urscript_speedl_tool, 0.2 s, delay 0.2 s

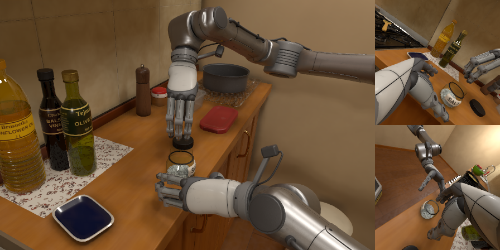R 10 311 610, 0 100 0, -9 0 -100, 82, tips 11 2 134, 25 99 136, 7 102 135, -12 100 131. L 21 377 488, -24 41 88, 96 0 27, 104, tips 9 10 133, 25 -112 135, 6 -113 135, -11 -113 131. Camera 429, 2 46 89, 100 -5 0

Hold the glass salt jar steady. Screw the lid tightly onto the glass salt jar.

speedl(in_tool([0.010, -0.145, 0.069, 0.01, 0.00, -0.57]), a=5) # right
rq_move(53) # right
set_thumb([0.000, 0.000, 0.000]) # right
set_index([0.000, 0.000, 0.000]) # right
set_middle([0.000, 0.000, 0.000]) # right
set_ring([0.000, 0.000, 0.000]) # right
speedl(in_tool([0.000, 0.000, -0.001, 0.00, 0.00, 0.00]), a=5) # left
rq_move(0) # left
set_thumb([0.000, 0.000, 0.000]) # left
set_index([0.000, 0.000, 0.000]) # left
set_middle([0.000, 0.000, 0.000]) # left
set_ring([0.000, 0.000, 0.000]) # left
